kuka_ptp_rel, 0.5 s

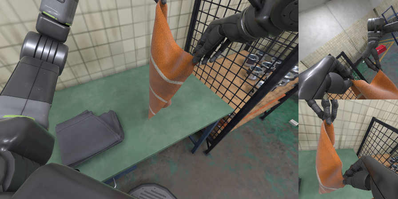R joints 101 31 -69 112 77 -79 80, 425 15 1280, -3 39 -92, 98 19 5, 0, tips 16 43 126, 21 53 126, 5 49 126, -13 47 122, -28 49 109. L joints 90 37 -38 75 114 -86 -25, 488 147 1393, 8 -47 -88, -23 85 -47, 0, tips 13 -41 124, 22 -52 126, 3 -48 126, -12 -47 122, -27 -48 109. Torso joints 390. Base. Head 20 49. Camera 67 28 1479, 62 23 -75, 34 -94 0

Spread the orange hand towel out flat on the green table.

R: PTP_REL {A1 8.49, A2 -8.89, A3 -4.93, A4 -0.77, A5 -5.28, A6 -9.65, A7 9.71}
L: PTP_REL {A1 -2.14, A2 8.25, A3 -0.41, A4 7.94, A5 -6.57, A6 4.09, A7 7.75}
SET_torso({t1 1.2})
